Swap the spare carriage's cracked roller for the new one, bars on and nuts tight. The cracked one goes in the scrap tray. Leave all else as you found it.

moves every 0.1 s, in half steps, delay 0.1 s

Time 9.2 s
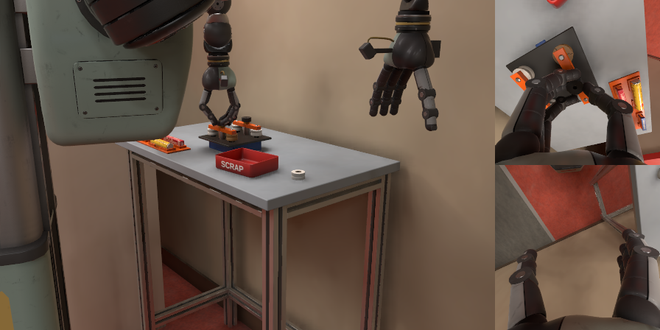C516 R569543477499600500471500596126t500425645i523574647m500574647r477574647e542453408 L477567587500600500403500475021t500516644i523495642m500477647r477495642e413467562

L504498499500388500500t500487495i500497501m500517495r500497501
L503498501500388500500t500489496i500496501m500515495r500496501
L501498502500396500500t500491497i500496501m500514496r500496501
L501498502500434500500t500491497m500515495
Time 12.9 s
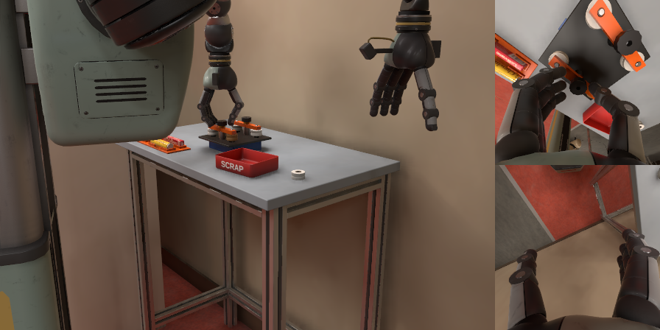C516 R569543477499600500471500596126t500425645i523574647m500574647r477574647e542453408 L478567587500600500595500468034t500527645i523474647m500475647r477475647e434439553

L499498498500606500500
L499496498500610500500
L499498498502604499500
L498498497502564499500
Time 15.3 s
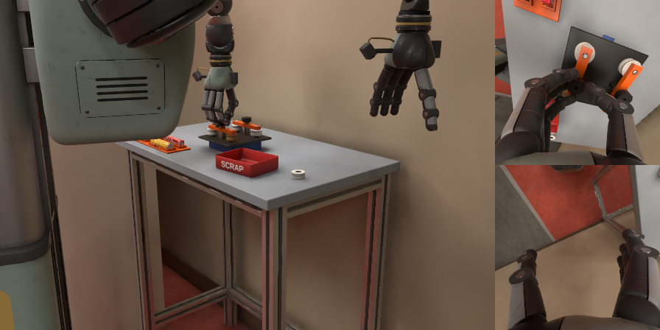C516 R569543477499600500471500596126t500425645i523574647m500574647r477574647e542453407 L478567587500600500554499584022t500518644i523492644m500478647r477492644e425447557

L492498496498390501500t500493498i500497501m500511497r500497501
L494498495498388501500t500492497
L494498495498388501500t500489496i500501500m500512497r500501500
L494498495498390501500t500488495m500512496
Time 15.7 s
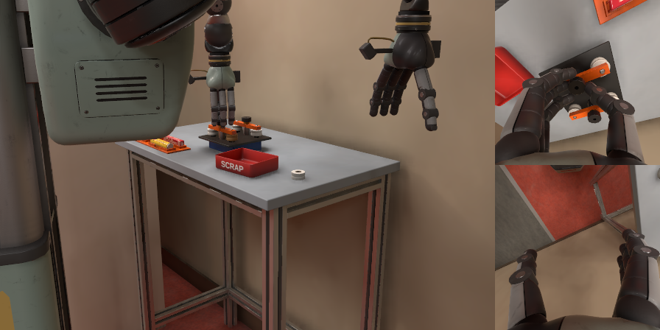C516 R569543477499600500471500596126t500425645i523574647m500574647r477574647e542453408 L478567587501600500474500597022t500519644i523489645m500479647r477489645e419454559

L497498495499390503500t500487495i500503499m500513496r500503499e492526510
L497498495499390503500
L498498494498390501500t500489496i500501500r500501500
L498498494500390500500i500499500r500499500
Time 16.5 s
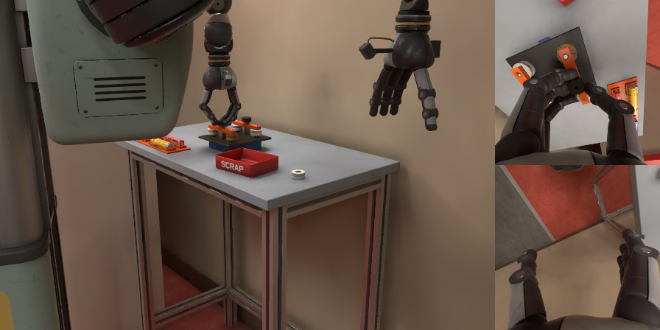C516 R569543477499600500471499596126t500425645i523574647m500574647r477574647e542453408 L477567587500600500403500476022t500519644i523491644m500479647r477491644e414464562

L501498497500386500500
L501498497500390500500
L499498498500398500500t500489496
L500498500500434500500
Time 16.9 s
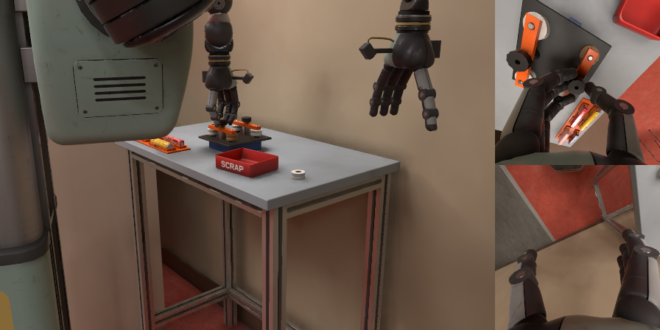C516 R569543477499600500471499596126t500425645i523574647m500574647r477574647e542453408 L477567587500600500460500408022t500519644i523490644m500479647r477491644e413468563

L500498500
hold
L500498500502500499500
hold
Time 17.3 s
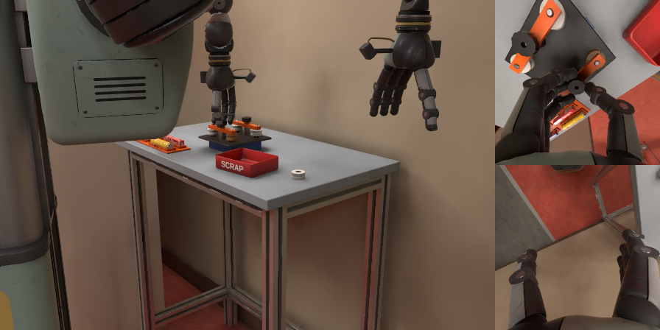C516 R569543477499600500471499596126t500425645i523574647m500574647r477574647e542453408 L478567587500600500479500402022t500519644i523490644m500479647r477491644e413469563

hold
L500498500500502500500t500492497m500510497
L500496500500506500500t500497499m500503499
L500496500500516500500t500501500m500499500
L499496498502532499500i500499500r500499500
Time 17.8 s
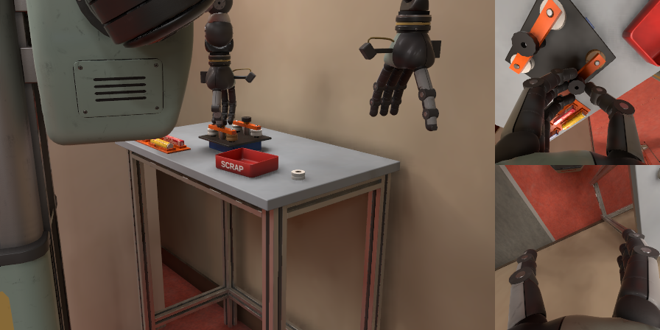C516 R569543477499600500471500596126t500425645i523574647m500574647r477574647e542453408 L478567587500600500478500402023t500520645i523490644m500479647r477491644e413469563

L499498498502564499500i500498500m500499500r500498500
L497498499502594499500t500500499i500498500m500499500r500498500
L497498499500606500500t500502500i500496500m500497500r500496500e511482498
L497496499500610500500t500506500i500490501m500494500r500490501
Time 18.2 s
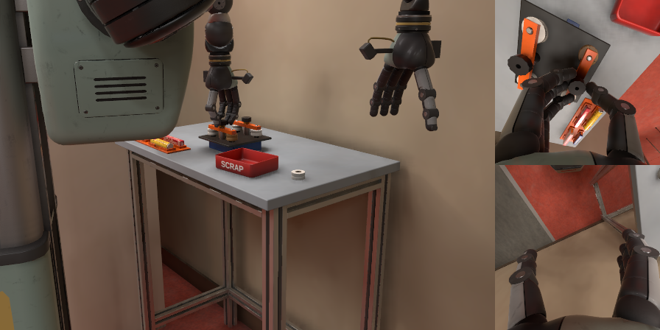C516 R569543477499600500471500596126t500425645i523574647m500574647r477574647e542453408 L478567587500600500447500415026t500522645i523489644m500478647r477490644e413468563

L498498497502606499500t500507500i500489502m500496500r500489502
L498498497502608499500t500505500i500491502m500499499r500490502
L498498497500610500500t500501500i500494501
L499496498500610500500m500501500
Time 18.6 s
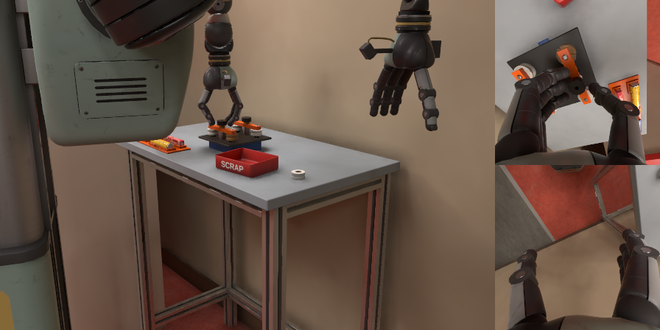C516 R569543477499600500471500596126t500425645i523574647m500574647r477574647e542453408 L478567587500600500400500490036t500528645i523479646m500474647r477479646e415463561

L499496498502610499500
L498498497502610499500r500499500
L498498497502610499500
L499498496500608500500e521474495
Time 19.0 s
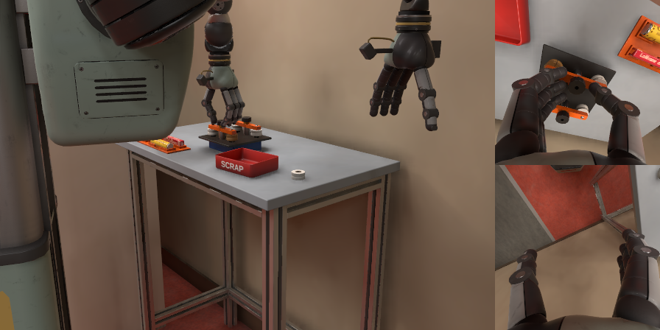C516 R569543477499600500471500596126t500425645i523574647m500574647r477574647e542453408 L478567587500600500419500558035t500527645i523476646m500474647r477476646e417458560

L498498497500610500500
L498498497502610499500
L498498497502608499500
L496496498502608499500
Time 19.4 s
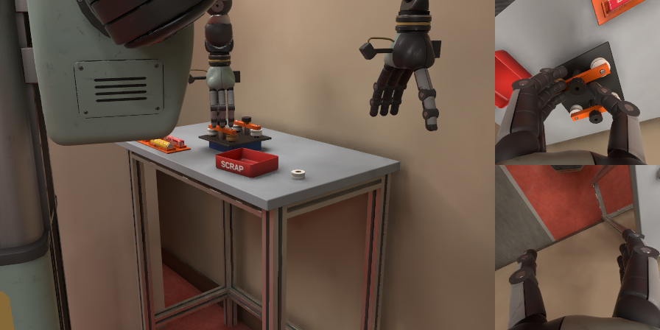C516 R569543477499600500471500596126t500425645i523574647m500574647r477574647e542453408 L478567587500600500497500600035t500527645i523476646m500474647r477476646e420452559

L499496498500610500500
L499498498500608500500e532472490
L498498497502608499500
L498498497502608499500
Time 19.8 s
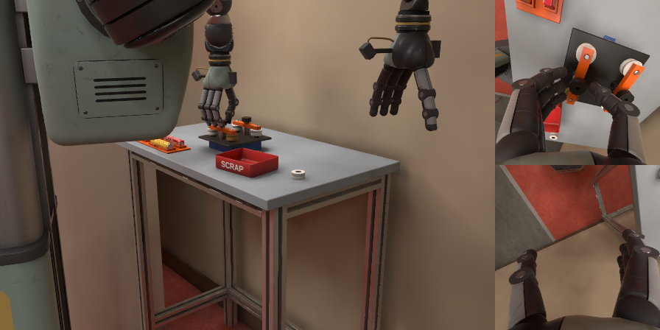C516 R569543477499600500471500596126t500425645i523574647m500574647r477574647e542453408 L478567587500600500570500571035t500527645i523476646m500474647r477475646e426446557

L498496497500608500500
L498498497500608500500
L499498498501608497500
L499498498501606497500
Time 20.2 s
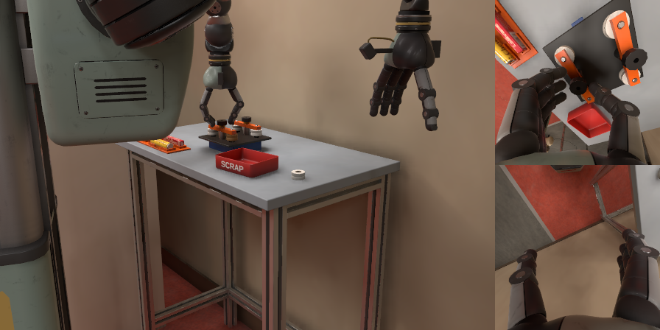C516 R569543477499600500471500596126t500425645i523574647m500574647r477574647e542453408 L478567587499600500600501497035t500527645i523476646m500474647r477475646e432441554

L498496497502606499500
L498496497502608499500e544480487
L499498498500610500500
L499498498500602500500
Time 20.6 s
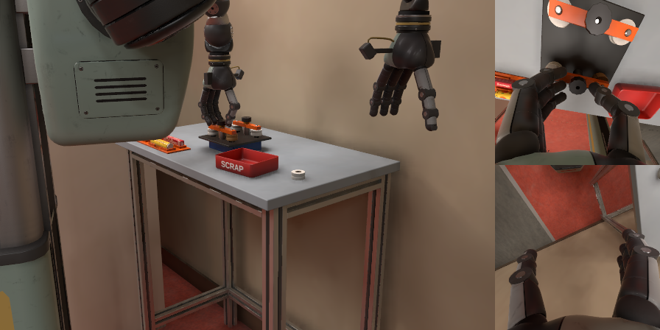C516 R569543477499600500471500596126t500425645i523574647m500574647r477574647e542453408 L478567587500600500575500434035t500527645i523476646m500474647r477475646e439436551

L499498498502564499500
hold
L498496497500502500500
L498496497
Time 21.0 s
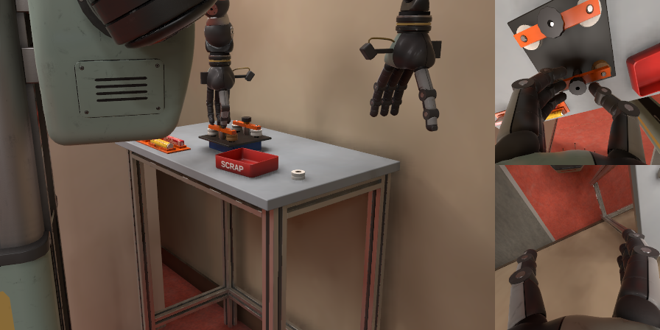C516 R569543477499600500471500596126t500425645i523574647m500574647r477574647e542453408 L478567587500600500525500403035t500527645i523476646m500474647r477475646e444434549

L498498497500500500500
Lt500499500i500501500m500503499r500501500
Lt500495500i500504500m500506499r500504500
L499496498500498500500m500505500
L499498498500496500500t500495500i500504500m500504500r500504500
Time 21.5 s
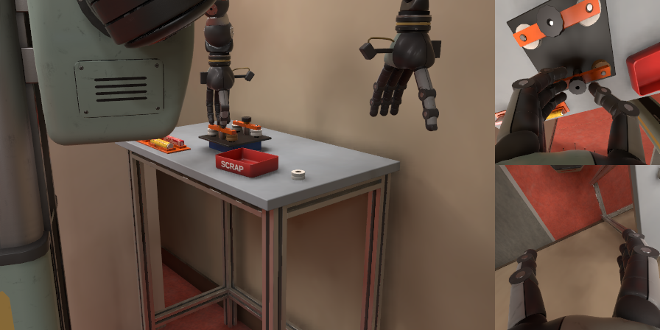C516 R569543477499600500471500596126t500425645i523574647m500574647r477574647e542453408 L478567587500600500525500403033t500527645i523476646m500476647r477476646e444434549

L498498497500488500500t500495500i500504500m500504500r500504500
L498498497500452500500t500495500i500504500m500501500r500504500
L501498497500412500500t500494498i500502499m500504499r500502499
L499498498500394500500t500479491i500509497m500512496r500509497
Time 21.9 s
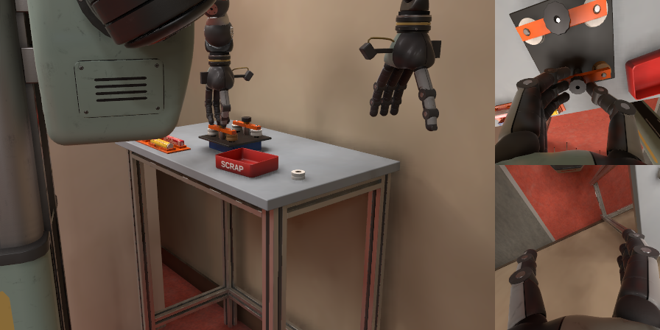C516 R569543477499600500471499596126t500425645i523574647m500574647r477574647e542453408 L478567587500600500541500409024t500522645i523482646m500479647r477481646e442434549

L499498498500388500500t500467481i500516494m500521492r500516494
L497498499500388500500t500466480i500516494m500522491r500516494
L494496502501390502500t500468482m500525491r500511496
L491496501499388503500t500473486i500503499r500503499
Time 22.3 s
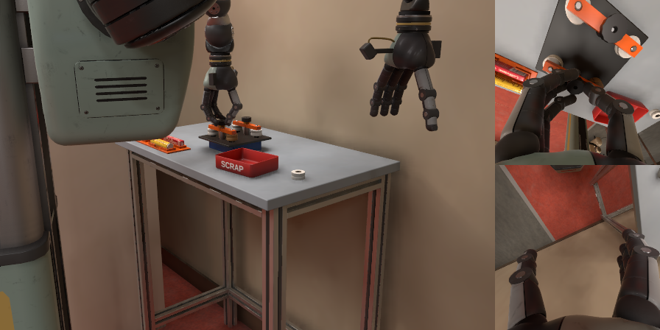C516 R569543477499600500472499596126t500425645i523574647m500574647r477574647e542453408 L479567586501600500594499466021t500516643i523495641m500478647r477495641e434439553

L490496500498388501500t500479490i500498502m500521494r500498502
L489496498500388500500t500484493i500494503m500519494r500494503
L489496498500390500500t500487495i500493503m500516495r500493503e479524512
L489496495498388501500t500490497i500493503m500514497r500493503
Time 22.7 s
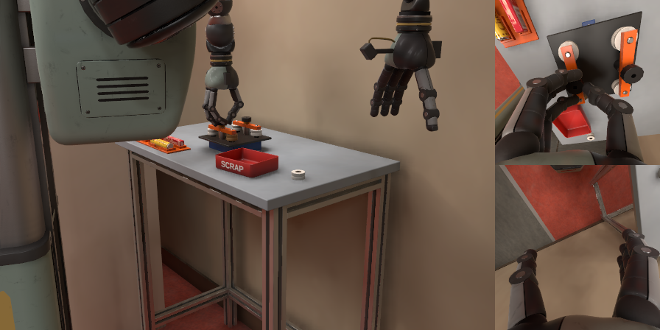C516 R569543477499600500471500596126t500425645i523574647m500574647r477574647e542453407 L479567587501600500589499546021t500516644i523496641m500477647r477497642e427445556

L491498494499388503500t500492497i500494502m500512497r500494502
L492498496499390503500t500492497i500495502m500511497r500495502
L492498496498390501500t500493497i500496501m500509497r500496501
L494498495498388501500t500493498i500497501m500510497
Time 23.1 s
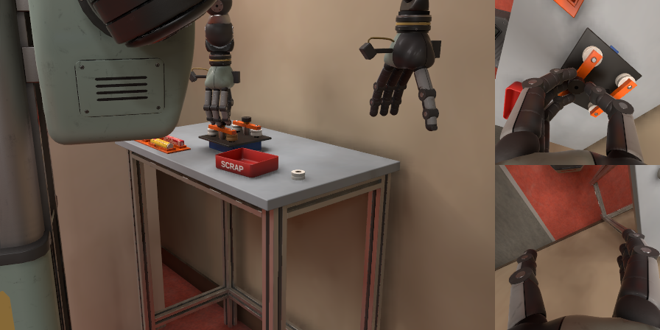C516 R569543477499600500471499596126t500425645i523574647m500574647r477574647e542453407 L478567587500600500526500597022t500519645i523489644m500479647r477489644e422450558

L494498495498390501500t500492497
L494498495498390501500t500489496i500501500m500512497r500501500
L494500495498392501500t500487495i500502499m500513496r500502499
L495500493498390501500t500486495i500503499m500514496r500503499e494528509
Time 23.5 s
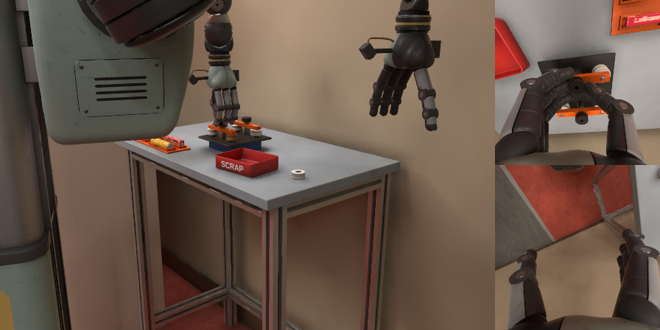C516 R569543477499600500471500596126t500425645i523574647m500574647r477574647e542453407 L478567587501600500446500584022t500519645i523487645m500479647r477487645e417457560

L497498492498388501500t500487495e496524508
L498498494498390501500
L498498494498390501500t500489496
L498498494500388500500t500490496i500499500r500499500
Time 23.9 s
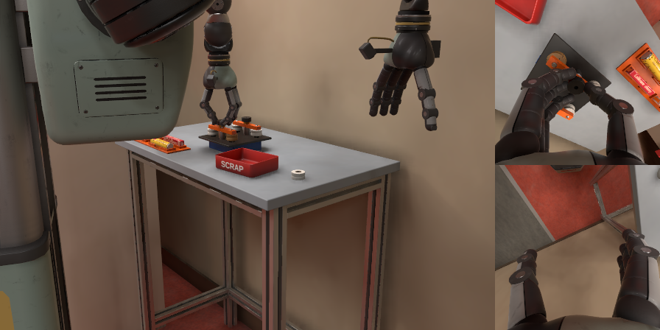C516 R569543477499600500471500596126t500425645i523574647m500574647r477574647e542453408 L477567587500600500402500517022t500518645i523489644m500479648r477489644e415461561

L499498496500388500500t500491497i500499501m500513496
L499498496498388501500r500499501
L501498497498388501500
L501498497500388500500t500491497
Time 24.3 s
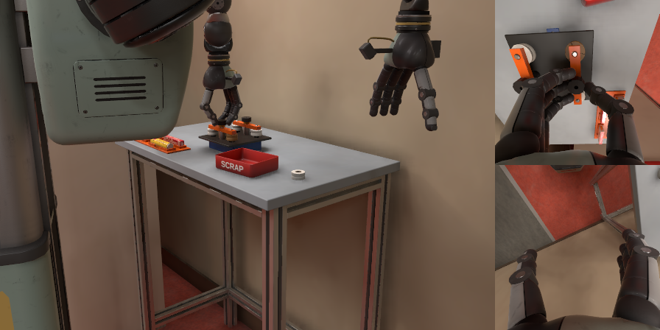C516 R569543477499600500471499596126t500425645i523574647m500574647r477574647e542453408 L477567587500600500420500439022t500519645i523488645m500479648r477489644e413466562

L501500497500398500500t500492497i500499500m500511497r500499500
L499498498500436500500t500493498m500510497
L500498500500476500500t500494498i500498500m500509497r500498500
Lm500511497
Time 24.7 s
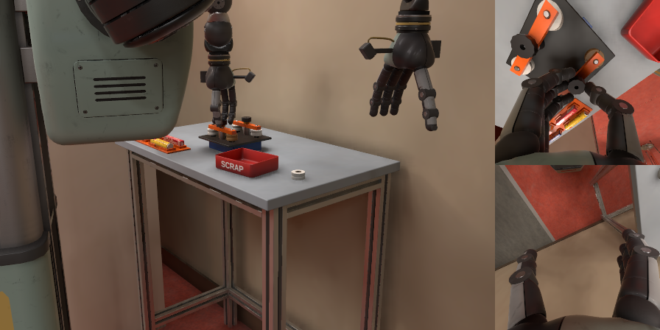C516 R569543477499600500471499596126t500425645i523574647m500574647r477574647e542453408 L477567587500600500477500403022t500519645i523488645m500479647r477488645e412469563

Lt500492497
Lt500493498i500501500m500508498r500501500
Lt500497499i500501500m500503499r500501500
L499498498500506500500t500501500i500501500m500499500r500501500
L499498498502518499500i500499500r500499500
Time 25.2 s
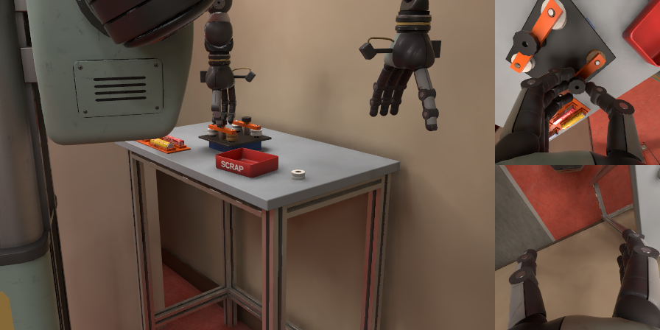C516 R569543477499600500471499596126t500425645i523574647m500574647r477574647e542453408 L477567587500600500479500402023t500520645i523487645m500479647r477487645e412469563

L499498498502532499500t500501500i500498500m500499500r500498500
L499498498500562500500t500501500i500497500m500499500r500497500
L499498498500592500500t500503500i500496500m500497500r500496500
L498498497502606499500t500506500i500492501m500494500r500492501
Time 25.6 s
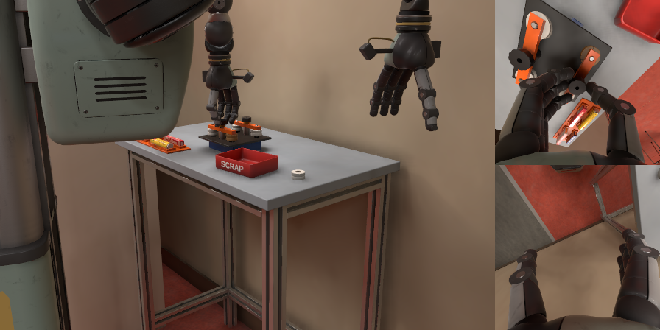C516 R569543477499600500471500596126t500425645i523574647m500574647r477574647e542453408 L478567587500600499446500416027t500522645i523485645m500478647r477485645e413468563

L498496497502608499500t500506499i500492501m500496499r500492501e509478496
L498498497502610499500t500503499i500493501m500499499r500493501
L498498497502608499500
L498498497500610500500t500499500m500501500
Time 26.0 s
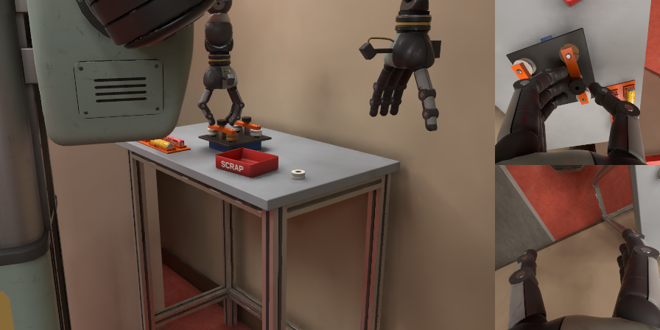C516 R569543477499600500471500596126t500425645i523574647m500574647r477574647e542453408 L478567587500600500402500480036t500527645i523477646m500474647r477477646e414464562

L498496497500610500500
L499498498502608499500
L499498498502608499500
L498498497502610499500
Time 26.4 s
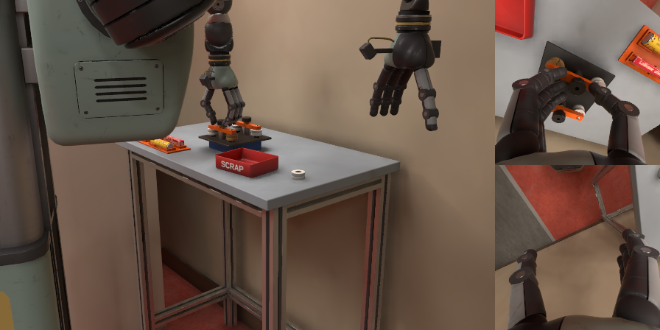C516 R569543477499600500471500596126t500425645i523574647m500574647r477574647e542453408 L478567587500600500419500558034t500527645i523476646m500475647r477476646e416460561

L498498497502608499500
L498496497502606499500e522472493
L498496497500608500500
L498498497500608500500
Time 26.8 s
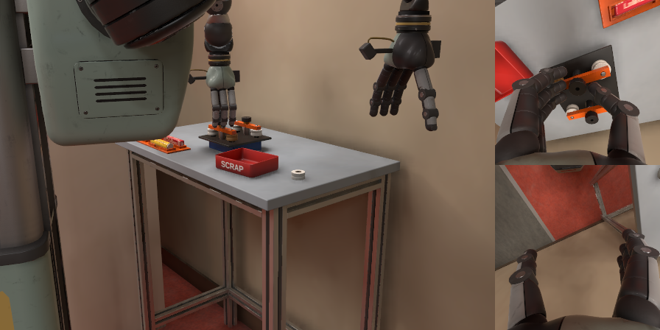C516 R569543477499600500471500596126t500425645i523574647m500574647r477574647e542453408 L478567587500600500486500599034t500526645i523476646m500475647r477476646e419454559

L499498498502610499500
L499498498502608499500
L496496498502608499500
L498498497502610499500
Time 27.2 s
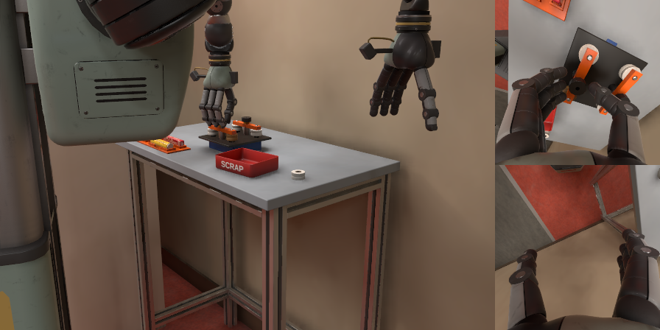C516 R569543477499600500471500596126t500425645i523574647m500574647r477574647e542453408 L478567587500600500562500578034t500526645i523476646m500475647r477476646e424448557

L498498497502610499500e534472489
L498498497500608500500
L498496497500606500500
L499496498502608499500
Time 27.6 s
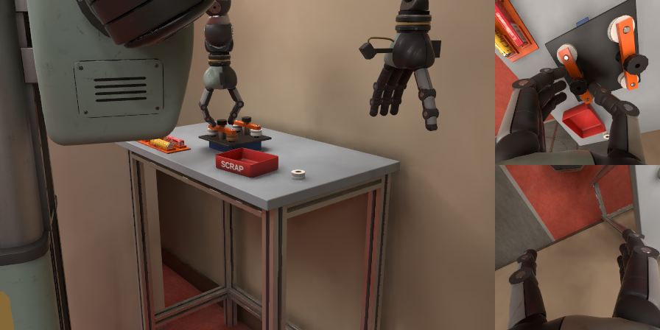C516 R569543477499600500471500596126t500425645i523574647m500574647r477574647e542453408 L478567587500600500600500508034t500526645i523476646m500475647r477476646e430442555

L499498498501608497500
L498498497499608498500
L499496498502608499500
L499498498502608499500
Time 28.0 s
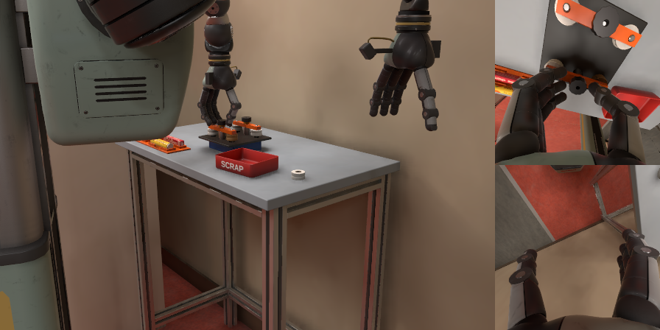C516 R569543477499600500471500596126t500425645i523574647m500574647r477574647e542453408 L478567587500600499581500441034t500526645i523476646m500475647r477476646e436438552

L498498497502600499500
L498498497500566500500
hold
hold
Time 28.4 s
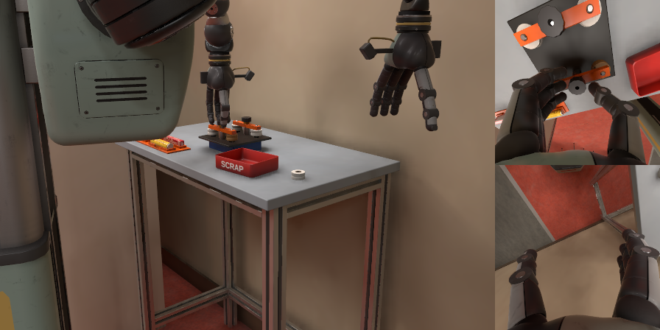C516 R569543477499600500471499596126t500425645i523574647m500574647r477574647e542453408 L478567587500600500525500403034t500526645i523476646m500475647r477476646e442434549

hold
L499496498t500497500i500503500m500504500r500503500
L499496498502498499500t500495500i500504500m500505500r500504500
L499496498502496499500i500504500m500505500r500504500
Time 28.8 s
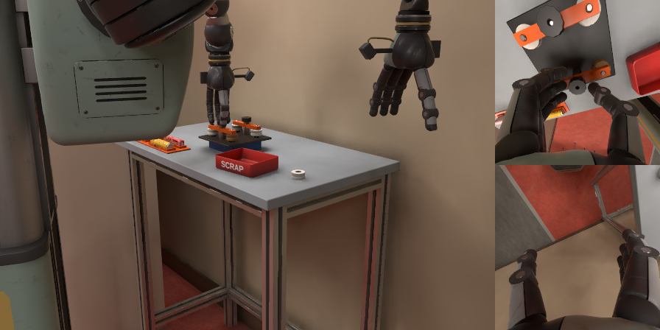C516 R569543477499600500471500596126t500425645i523574647m500574647r477574647e542453408 L478567587500600500525500403031t500525645i523477646m500477647r477477646e442434549

L498498497500488500500t500495500i500504500m500505500r500504500
L498498497500452500500t500495500i500504500m500505500r500504500
L499498498500412500500t500494498m500504499
L499496498500392500500t500479490i500510496m500512495r500509496e474520515
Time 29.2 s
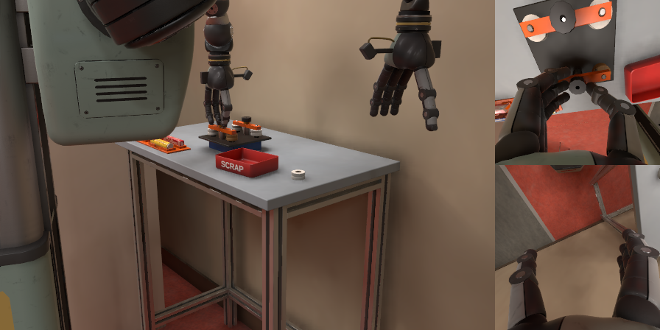C516 R569543477499600500471499596126t500425645i523574647m500574647r477574647e542453408 L478567587500600500540500408024t500522645i523481646m500480647r477481646e440435550

L499498498500392500500t500466481i500516493m500520491r500516493
L497498499500390500500t500466481i500515494m500521492r500515494
L494496502498390501500m500524491
L491496501498388501500t500473485i500504499m500527490r500504499
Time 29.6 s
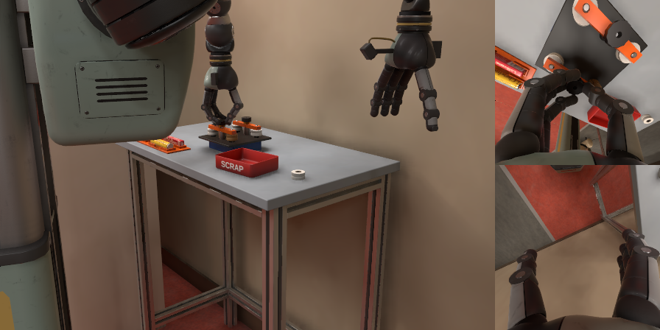C516 R570543477499600500472499596126t500425645i523574647m500574647r477574647e542453408 L479567587501600500597499476021t500515643i523497640m500477647r477496640e433439553

L488496501500388500500t500477489i500499502m500522493r500499502
L489496498501388502500t500482492i500495503m500520494r500495503
L489496498499388503500t500486494i500493503m500517495r500493503
L489496495498390501500t500489496i500493503m500515496r500493503e482526512
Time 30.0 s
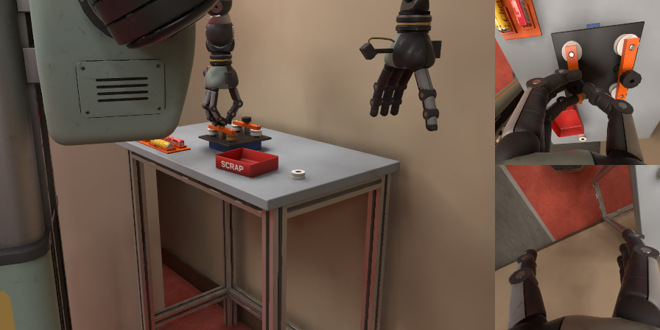C516 R569543477499600500471500596126t500425645i523574647m500574647r477574647e542453407 L479567587500600500584499555021t500517644i523496642m500478647r477496642e427445556

L489496495498386501500t500492497i500494502m500513497r500494502e481526511
L491498494498386501500t500492497i500495501r500495501e482530512
L492498496498388501500t500492497i500496501r500496501
L494498495498388501500t500491497r500498501
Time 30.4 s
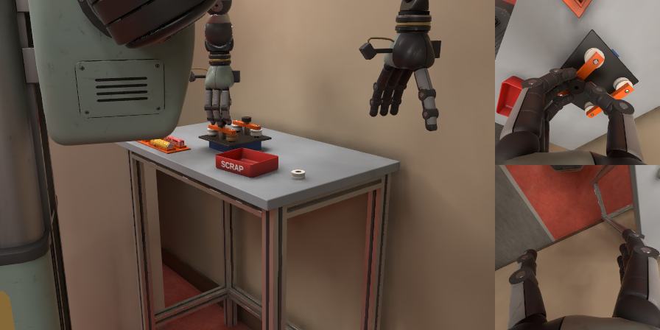C516 R569543477499600500471500596126t500425645i523574647m500574647r477574647e542453407 L478566587501600500526500597022t500519645i523489644m500479647r477489644e421450558

L494498495499388503500t500487495i500501500m500513496r500501500
L494498495499388503500t500485494i500503499m500514495r500503499
L497498495498390501500
L497498495500390500500m500515495
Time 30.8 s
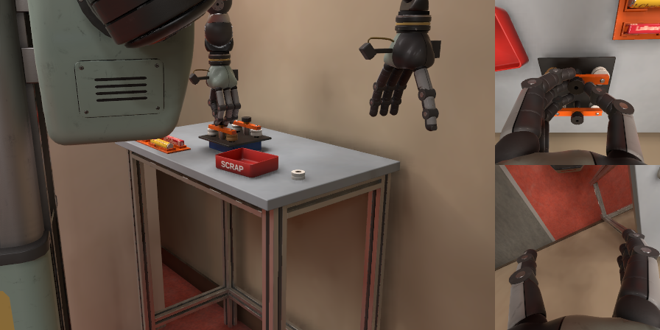C516 R569543477499600500471500596126t500425645i523574647m500574647r477574647e542453408 L478567588500600500437500578022t500518644i523489644m500479647r477489644e417457560

L497498495500390500500t500487495
L498498494498390501500t500488496
L499498496498390501500
L499498496500390500500t500489496i500499500
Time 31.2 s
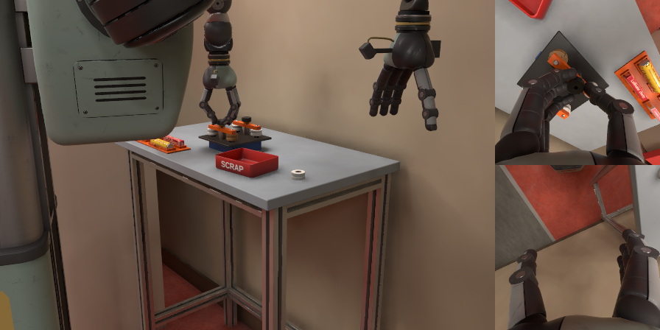C516 R569543477499600500471499596126t500425645i523574647m500574647r477574647e542453407 L477566587500600500400500507022t500518644i523490644m500479647r477490644e415462561

L499498496500388500500m500515495r500499500
L501498497500390500500t500490497i500499501m500514496r500499501
L501498497500388500500
L499498498500388500500
